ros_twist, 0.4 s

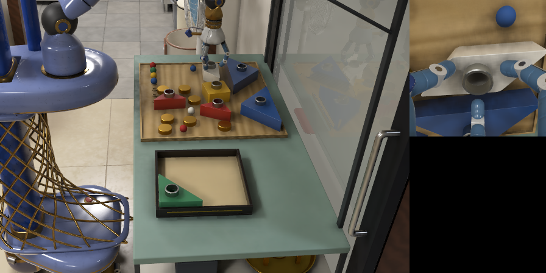R 579 160 909, 0 0 -100, 62 79 0, 60, tips 0 -38 146, 33 19 147, -32 19 147. Base. Camera 315 -1566 1796, 12 81 -58, 99 -11 5

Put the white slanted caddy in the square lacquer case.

twist: {linear: {x: 0.000, y: 0.000, z: -0.001}, angular: {x: 0.00, y: 0.00, z: 0.00}}
gripper: {position: 0.034}
thumb: {thumb_x: 0.000, thumb_y: 0.025, thumb_z: -0.004}
index: {index_x: -0.027, index_y: -0.017, index_z: -0.007}
middle: {middle_x: 0.027, middle_y: -0.017, middle_z: -0.008}
cmd_vel: {linear: {x: 0.000, y: 0.000}, angular: {z: 0.000}}
